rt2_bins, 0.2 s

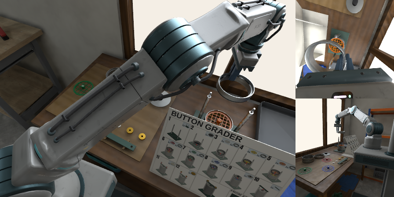R 607 -399 309, 0 0 -100, 98 22 0, 8. Base. Camera 59 -264 753, 59 21 -78, 35 -94 2

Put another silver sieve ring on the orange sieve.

0 126 119 95 128 128 128 255 128 128 128
